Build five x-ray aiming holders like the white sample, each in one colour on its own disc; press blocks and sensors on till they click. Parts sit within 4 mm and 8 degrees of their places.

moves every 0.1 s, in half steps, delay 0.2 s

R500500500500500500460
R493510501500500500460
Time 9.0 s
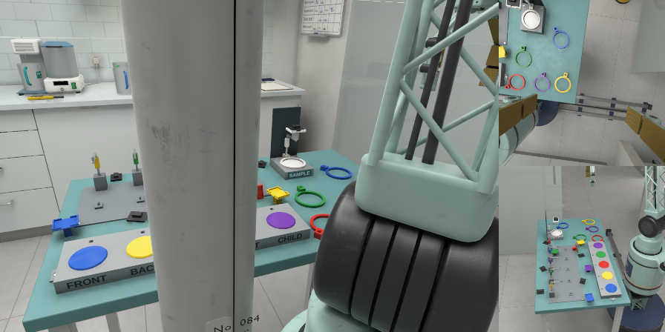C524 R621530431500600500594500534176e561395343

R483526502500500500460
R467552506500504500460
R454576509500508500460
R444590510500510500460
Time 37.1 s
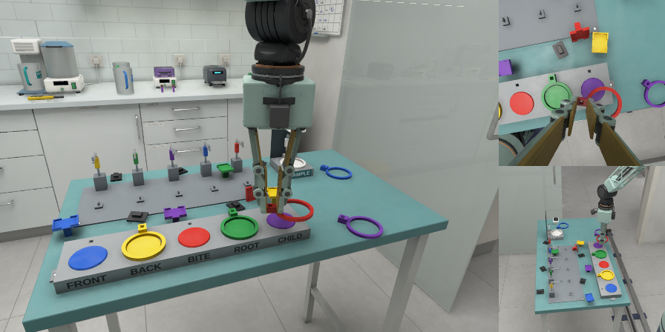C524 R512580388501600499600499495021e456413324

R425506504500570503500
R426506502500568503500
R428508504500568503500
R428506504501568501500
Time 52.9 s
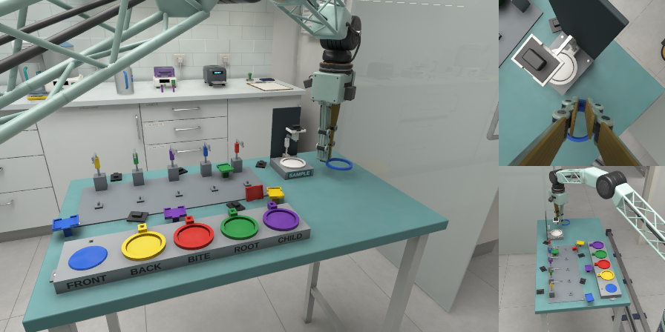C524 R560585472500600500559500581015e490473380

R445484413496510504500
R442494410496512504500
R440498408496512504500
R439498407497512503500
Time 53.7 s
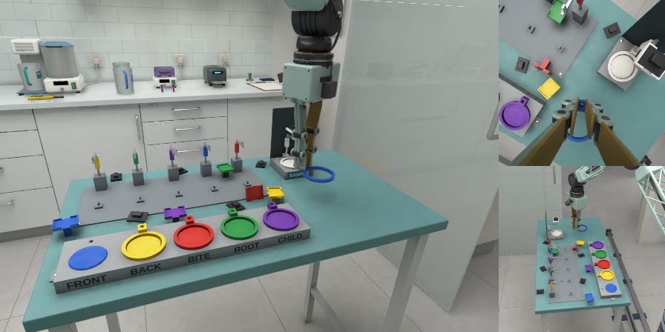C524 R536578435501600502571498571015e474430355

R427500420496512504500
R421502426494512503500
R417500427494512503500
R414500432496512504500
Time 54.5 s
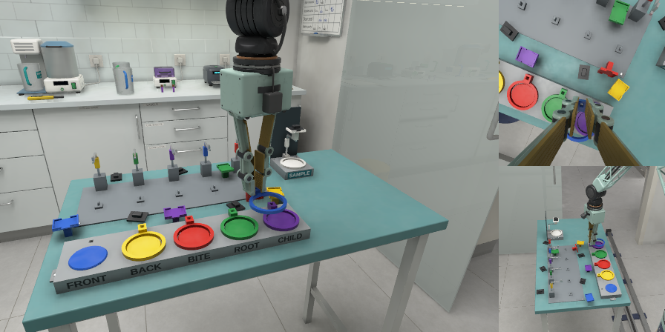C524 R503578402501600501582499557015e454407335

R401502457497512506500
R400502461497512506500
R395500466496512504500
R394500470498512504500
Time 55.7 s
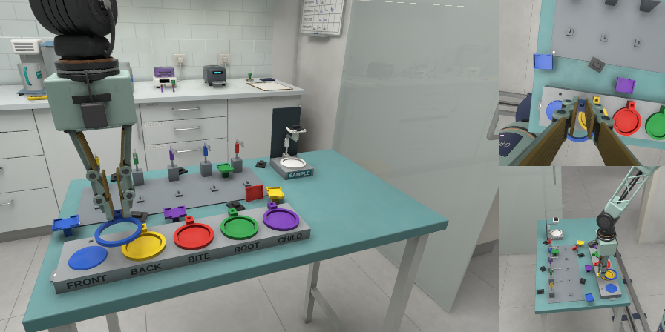C524 R437579377502600500594498535015e419392320

R478520496
R493514501
hold
hold
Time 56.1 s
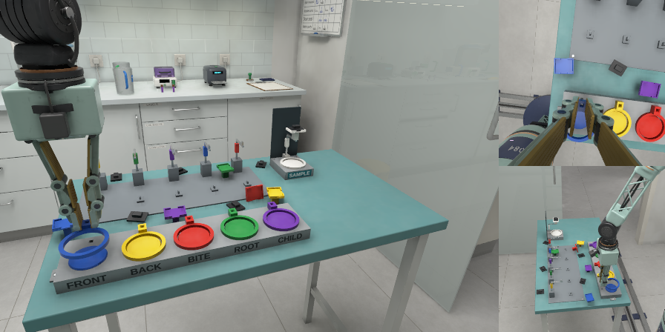C524 R426582373500600500594500534015e414392321

hold
R500516500
R500528500
R501530501
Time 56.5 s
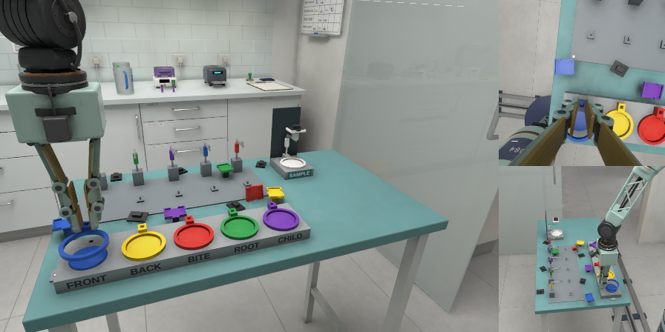C524 R426583374499600500594501533015e415393322

R500520500
R500514503
R500510500
hold
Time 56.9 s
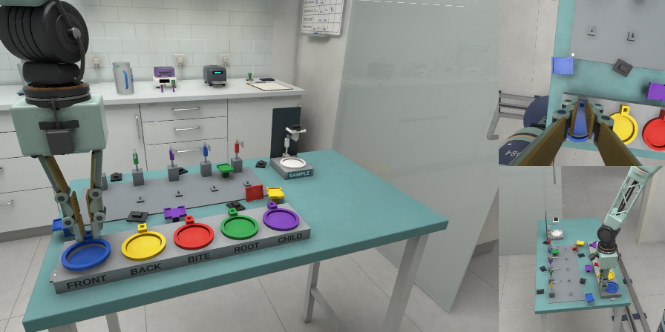C524 R426588374499600500594501534015e416395328

hold
hold
R500502500500500500510
hold
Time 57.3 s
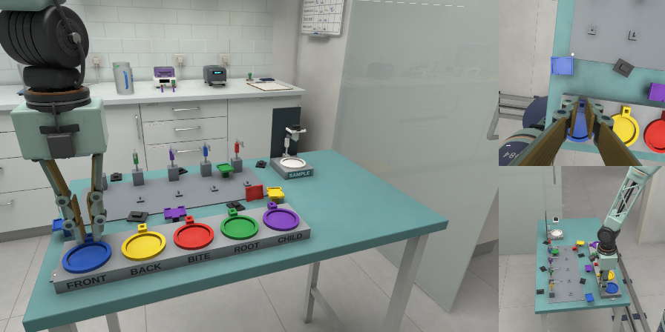C524 R426590374499600500594501534015e417396330

hold
hold
hold
hold
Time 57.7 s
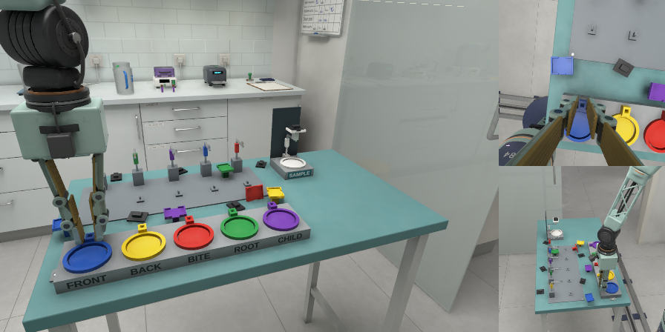C524 R426589374499600500594501534025e417396330

R500490503
R500472503
R499448517500500500504
R501430545
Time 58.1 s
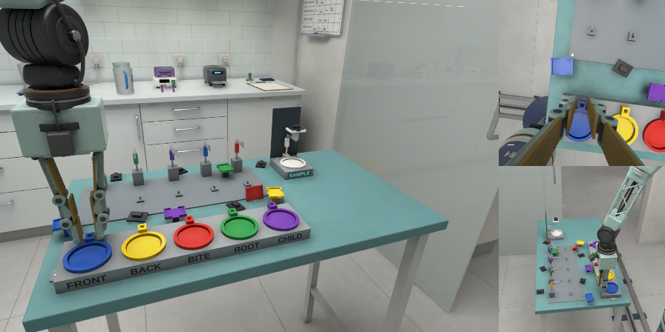C524 R426588374499600500594501534026e416395329

R501432572
R500446592
R501460605
R499468609
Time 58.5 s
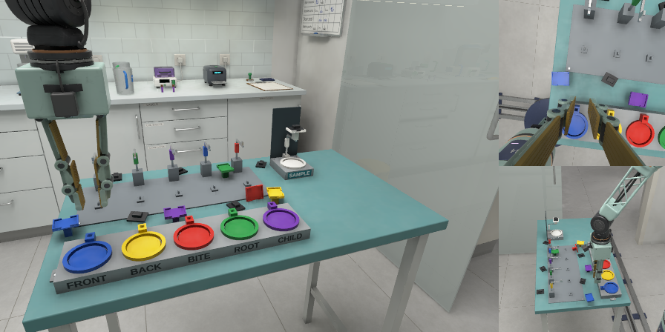C524 R426574385500600500594500534030e413392320

R499474609
R498476610
R499476612504500502500
R499474612
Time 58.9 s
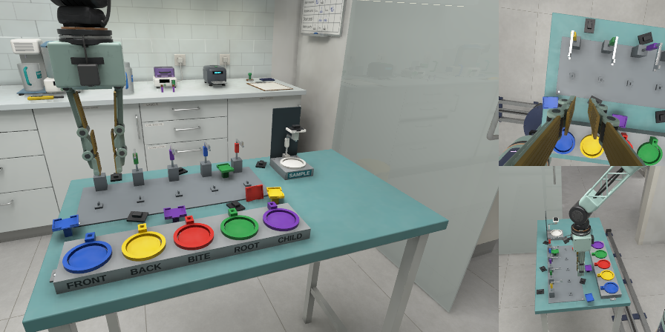C524 R426567408500600498594501534030e413395329

R501480610
R499486609
R498504596506500500500
R499522576
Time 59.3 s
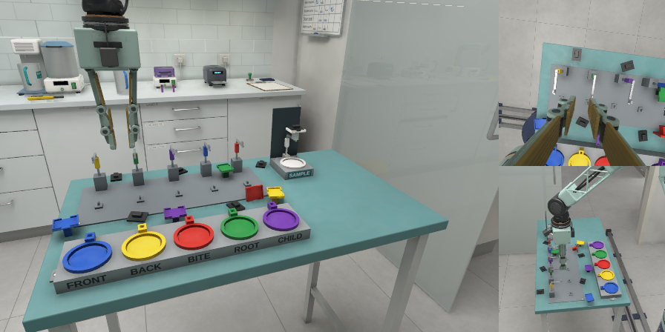C524 R425562431499600498594502534030e413401341

R501532548
R502530523
R501520507
R500510500
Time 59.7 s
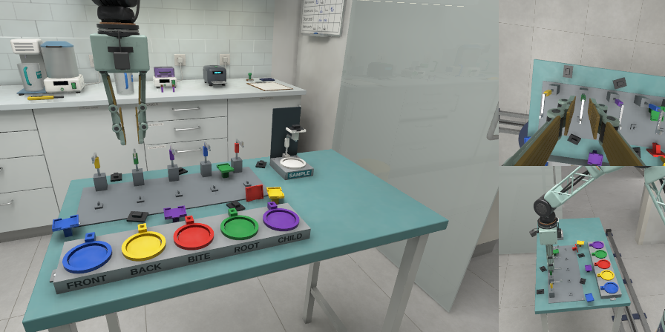C524 R425567445499600499594502534030e414408353

hold
hold
hold
R501520501
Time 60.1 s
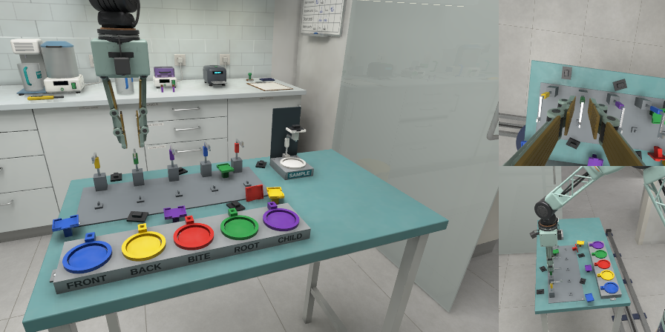C524 R425568445499600501594501534030e414409354

R501538501500498500500
R501552501
R500548500
R500536500
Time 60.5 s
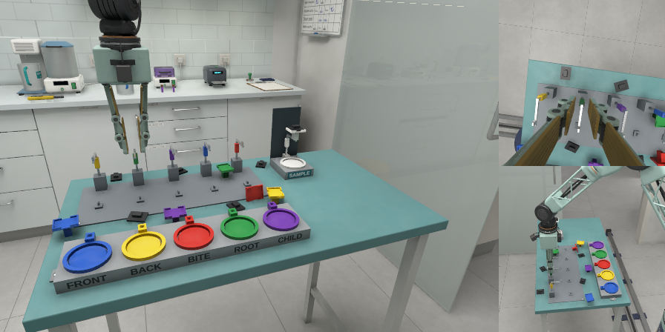C524 R425574445499600501594501534030e414411356

R500520500500500500478
R500508500
R501506501
R500502500
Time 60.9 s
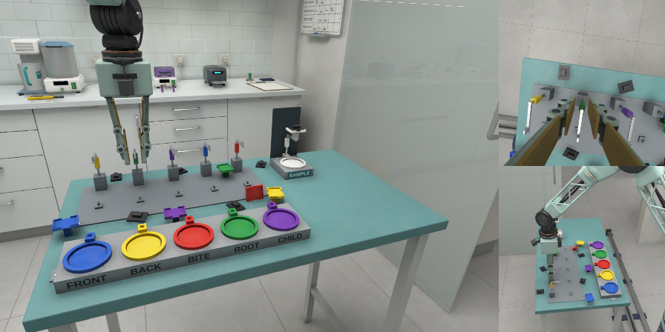C524 R425580445499600500594501534030e415414360

hold
hold
hold
R500500500501500499497
R500500500501500499497
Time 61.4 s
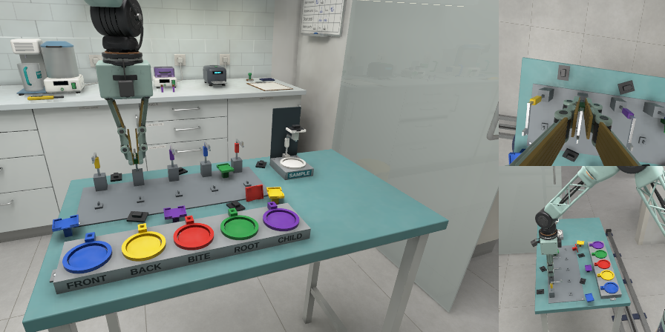C524 R425581445499600500594501534011e415414361

R500500500500500500504
hold
hold
R500478500
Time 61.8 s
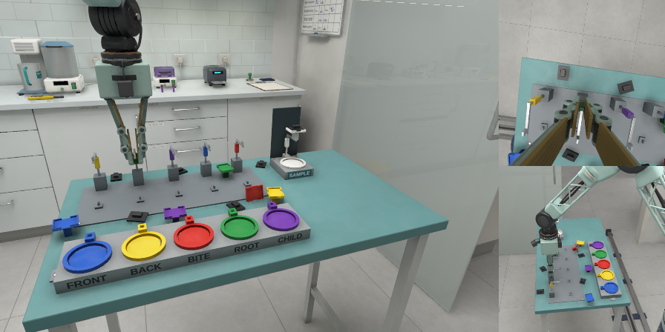C524 R425581445499600501594500534011e415414361

R500454500
R500424500
R501412501
R503416497
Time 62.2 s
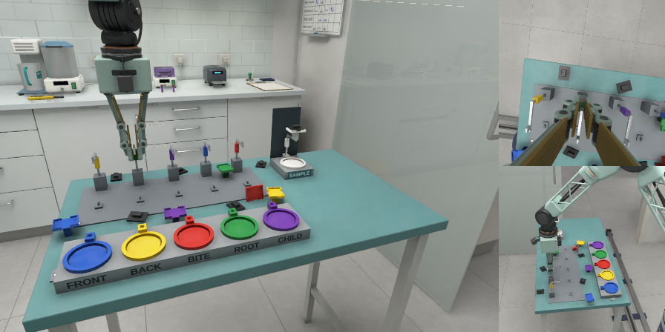C524 R425576445499600501594501534011e415412358

R509436495
R535464479
R563486459
R583504446
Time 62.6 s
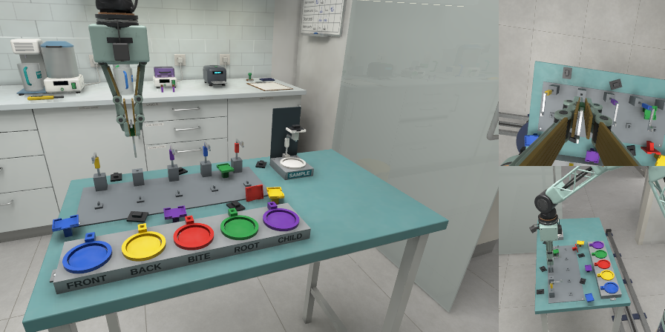C524 R426559445499600501594500534011e414406349

R590512442
R593518439
R592518438
R593518439
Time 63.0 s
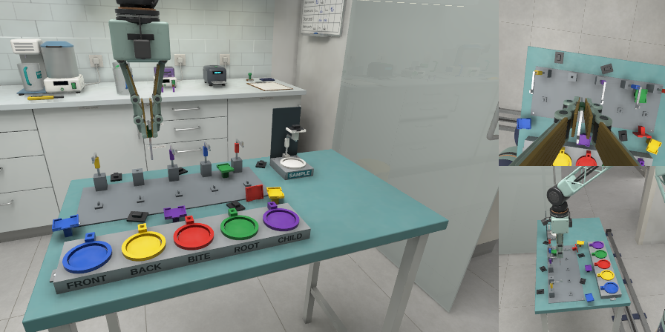C524 R442559435498600502594502535011e422403342

R593518439
R592518440
R592516440
R592516440
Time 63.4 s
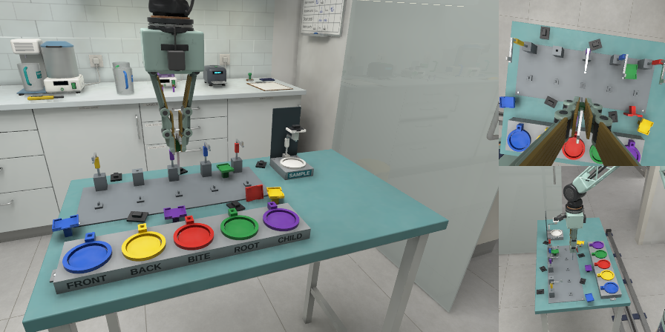C524 R462563422497600502594502534011e431401337

R590518442496502496500
R579514450
R561512460
R542508472
